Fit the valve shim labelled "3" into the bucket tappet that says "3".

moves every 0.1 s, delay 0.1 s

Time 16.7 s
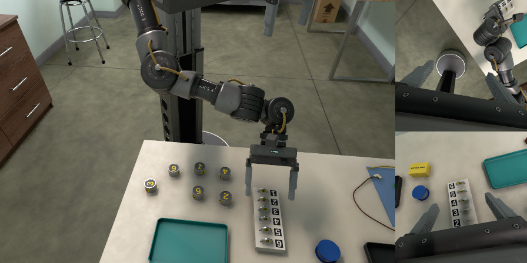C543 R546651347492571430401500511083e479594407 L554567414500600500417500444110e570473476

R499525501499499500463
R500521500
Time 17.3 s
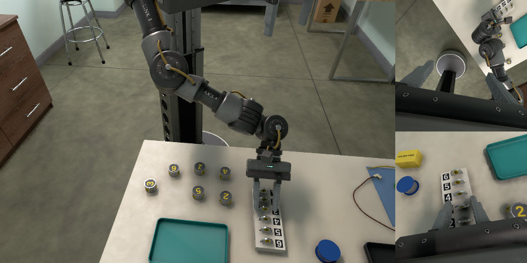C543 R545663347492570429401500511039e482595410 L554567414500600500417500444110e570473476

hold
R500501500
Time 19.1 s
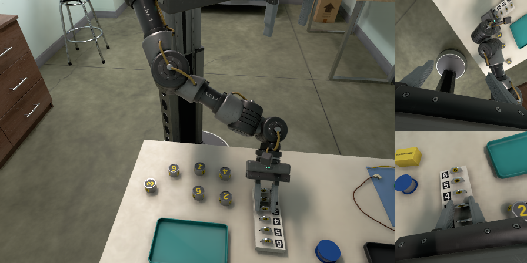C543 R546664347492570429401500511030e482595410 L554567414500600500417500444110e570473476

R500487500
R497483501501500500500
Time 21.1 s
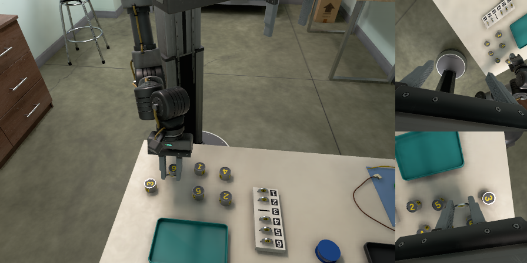C543 R477651366497596473401500511030e462624449 L554567414500600500417500444110e570473476

R467504510505500500500e512501507
R473503509504500500500e509500504
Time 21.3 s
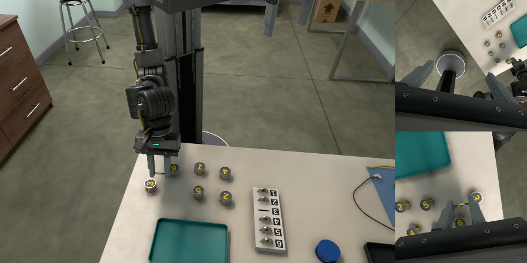C543 R470652368497597476401500511030e464625450 L554567414500600500417500444110e570473476

R482502506503500500500
R490501504502500500500
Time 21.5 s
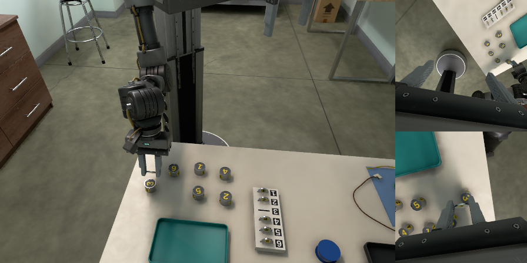C543 R466652370498598479401500511030e465625451 L554567414500600500417500444110e570473476

R496501502
hold
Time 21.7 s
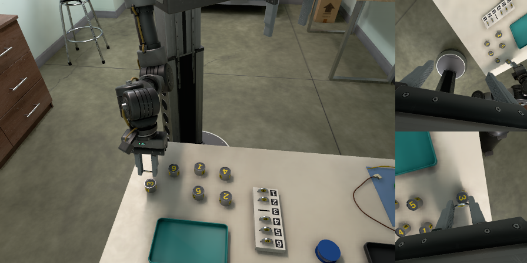C543 R464653370498598479401500511030e466625451 L554567414500600500417500444110e570473476

hold
R500504500500500500496
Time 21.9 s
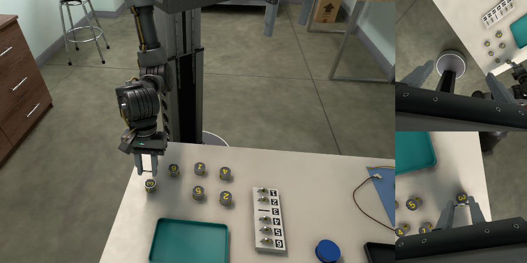C543 R465653370498598479401500511030e466625451 L554567414500600500417500444110e570473476

R500509499500500500509
R500513499
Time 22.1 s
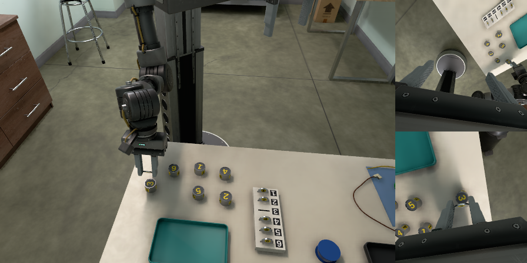C543 R465654370498598479401500511030e464625451 L554567414500600500417500444110e570473476

R500515500
R500513500
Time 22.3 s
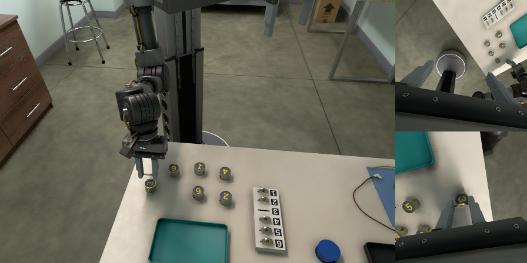C543 R464658370497598480401500511030e462625452 L554567414500600500417500444110e570473476

R500510500
R500507501
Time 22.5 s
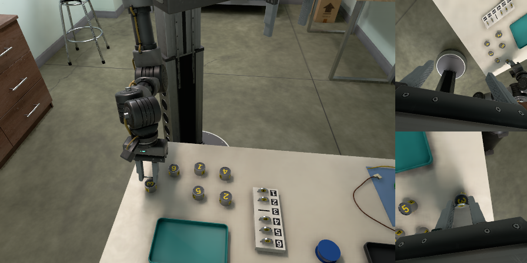C543 R464660370498598479401500511030e460626452 L554567414500600500417500444110e570473476

R500505501
R500503499
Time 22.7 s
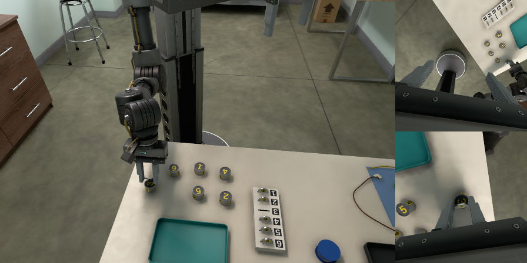C543 R465661370498598479401500511030e459626453 L554567414500600500417500444110e570473476

R500503498
hold
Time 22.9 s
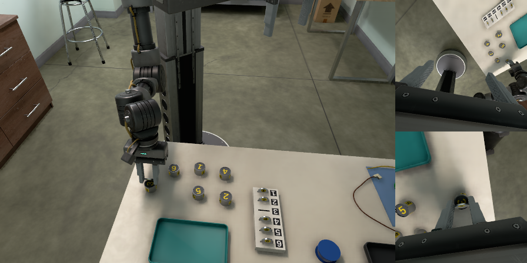C543 R464661369498598479401500511031e459626453 L554567414500600500417500444110e570473476

R500502499
R500503499
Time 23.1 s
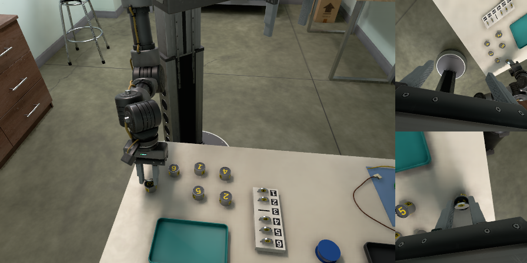C543 R464662369498598479401500511031e458626452 L554567414500600500417500444110e570473476

R500504500
R500503500
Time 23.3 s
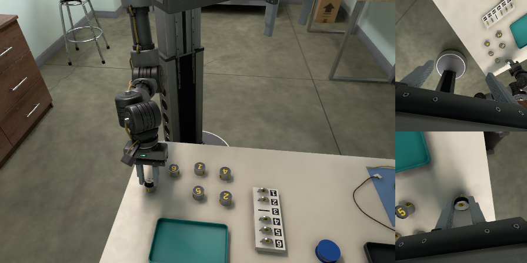C543 R464663369498598479401500511031e458626452 L554567414500600500417500444110e570473476

R500502500
R500501501
